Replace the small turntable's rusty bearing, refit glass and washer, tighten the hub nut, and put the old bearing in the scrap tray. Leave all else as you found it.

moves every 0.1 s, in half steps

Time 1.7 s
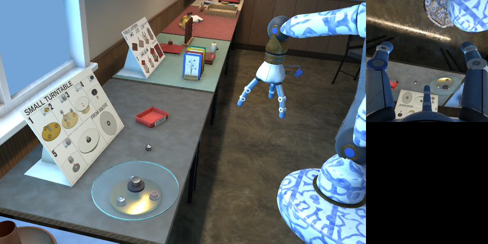C530 R574618496499600500450500413142t500418647i571541647m429541647e633539441

hold
B502501500
B508504500
B516509500
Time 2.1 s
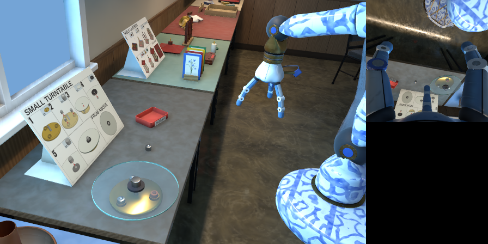C530 R572618496499600500450500413142t500418647i571541647m429541647e631539441

B524513500
B530516500
B536519500
B541522500
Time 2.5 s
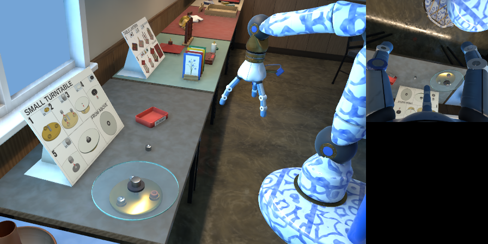C530 R556618496499600500450500413142t500418647i571541647m429541647e617539442

B545525500
B546525501
B546525501
B545524500
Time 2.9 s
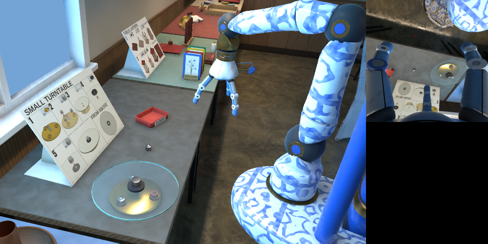C530 R533618496499600500450500413142t500418647i571541647m429541647e595539442

B543523500
B539521500
B533518500
B526514500
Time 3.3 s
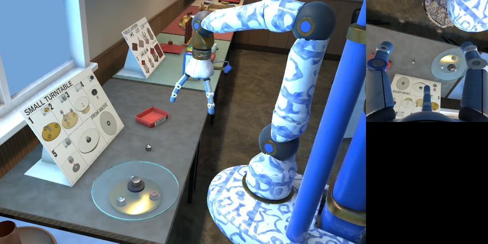C530 R516618497499600500450500413142t500418647i571541647m429541647e576539443

B520511500
B512506500
hold
hold
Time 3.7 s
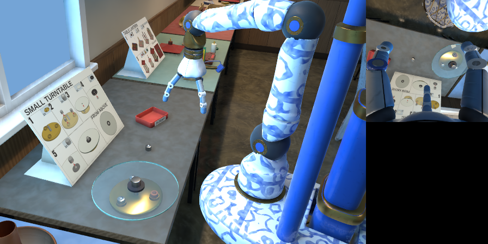C530 R511618497499600500450500413142t500418647i571541647m429541647e570539443

hold
hold
hold
hold
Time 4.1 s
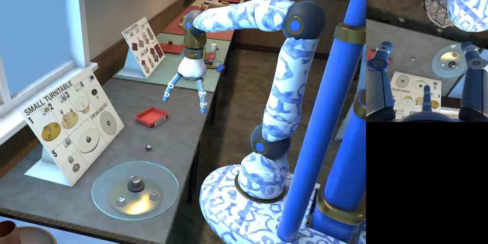C530 R511618497499600500450500413142t500418647i571541647m429541647e570539443

R493502492500518500500t500504500i496498500m504498500
R485502486500540500500t500510500i492495500m508495500
R478504478500560500500t500512500i490494500m510494500
R473506472500578500500t500510500i491495500m509495500
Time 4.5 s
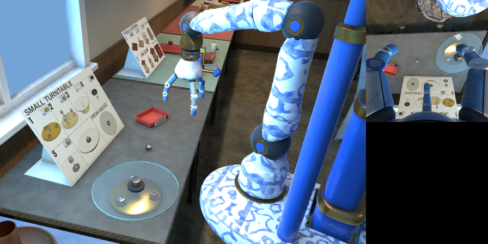C530 R507619493499600500424500435125t500429647i561535647m439535647e569539443

R468510466500594500500t500507500i491495500m509495500
R463512462500604500500t500505500i491495500m509495500
R460514461500610500500t500505500i491495500m509495500
R460518461500612500500t500506500i491495500m509495500
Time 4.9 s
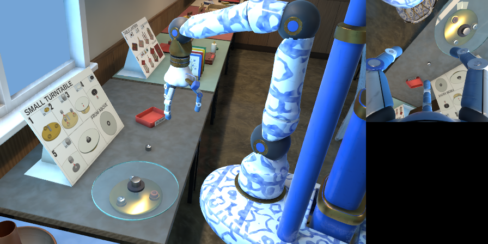C530 R499621485500600501400500507104t500437647i551529647m449529647e567539444

R460522461500614500500t500507500i491495500m509495500
R460524461501612502500t500508500i490494500m510494500
R462528460499610503500t500508500i490494500m510494500
R462532460499612503500t500508500i490494500m510494500
